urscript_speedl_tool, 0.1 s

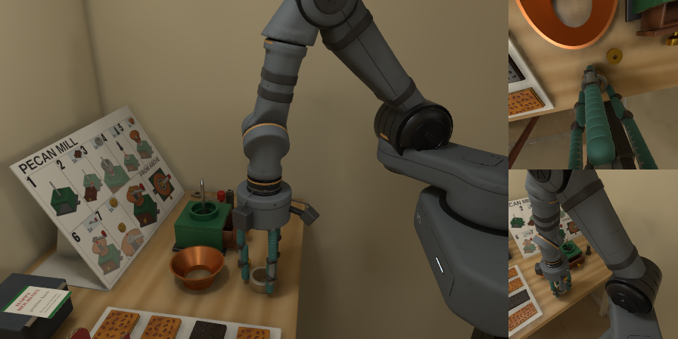R 17 517 606, -1 100 0, -36 0 93, 55. Camera 544, 0 42 91, 100 0 0

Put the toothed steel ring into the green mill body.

speedl(in_tool([0.000, 0.000, 0.000, 0.00, 0.00, 0.00]), a=5)
rq_move(165)
